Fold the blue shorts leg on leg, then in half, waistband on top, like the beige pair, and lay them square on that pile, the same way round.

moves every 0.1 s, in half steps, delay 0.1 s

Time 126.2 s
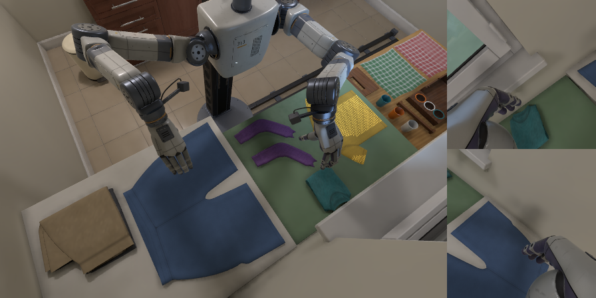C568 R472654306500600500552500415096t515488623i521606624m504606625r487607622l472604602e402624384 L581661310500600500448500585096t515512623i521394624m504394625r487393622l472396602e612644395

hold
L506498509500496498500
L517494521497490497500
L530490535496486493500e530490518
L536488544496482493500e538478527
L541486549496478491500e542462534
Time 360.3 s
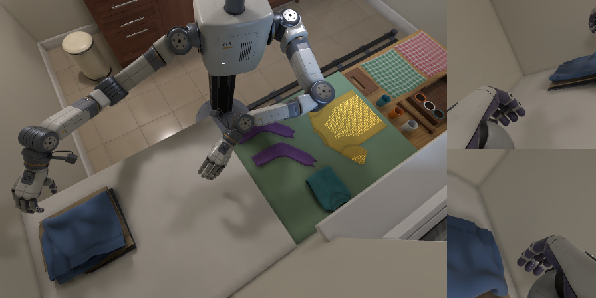C568 R357684273480594472481469407054t515513625i521581626m504581625r487582622l472584610e393680380 L489695306455584470534547581056t514489624i521417625m504417625r487417621l472414609e598668370

R533472522510502498500e526518476
R533476520508502498500e524516479
R530480518508502498500e523512481
R528484515506502499500e519510482
R521486512506502499500e515506485
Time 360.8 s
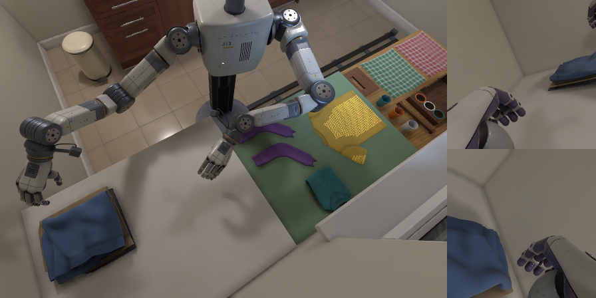C568 R365678279481596480478476406054t515513625i521581626m504581625r487582622l472584610e400685374 L489695306455584470534547581056t514489624i521417625m504417625r487417621l472414609e598668370

R512492508
hold
hold
hold
hold
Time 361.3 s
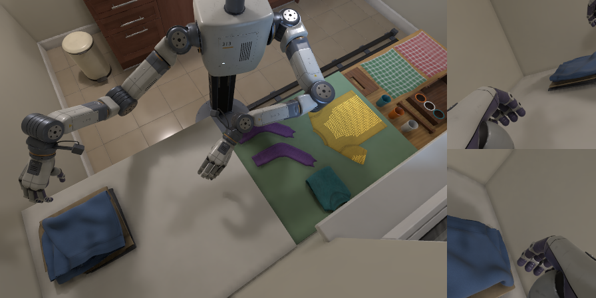C568 R367676280481597482477478405054t515513625i521581626m504581625r487582622l472584610e401685373 L489695306455584470534547581056t514489624i521417625m504417625r487417621l472414609e598668370

hold
hold
hold
hold
hold
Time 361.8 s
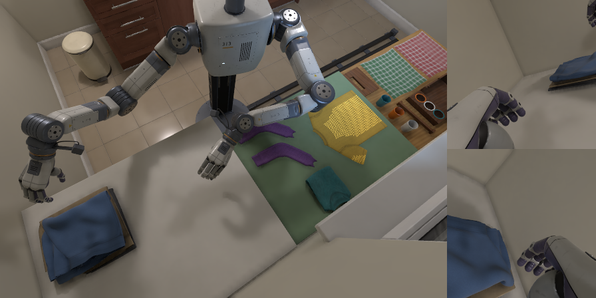C568 R367676280481597482477478405054t515513625i521581626m504581625r487582622l472584610e401685373 L489695306455584470534547581056t514489624i521417625m504417625r487417621l472414609e598668370

done
